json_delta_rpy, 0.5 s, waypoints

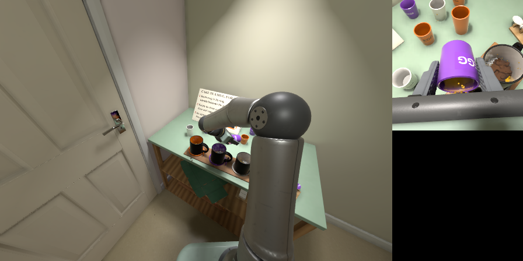R 551 -79 171, 21 -73 -65, -96 -28 0, 52. Camera 18 147 668, 78 -2 -63, -3 -100 0

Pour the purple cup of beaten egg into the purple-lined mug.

{"arm": {"position": {"x": -15.2, "y": -73.4, "z": -17.1}, "rotation": {"roll": 21.1, "pitch": 6.0, "yaw": -0.9}, "grip": 0.39}}
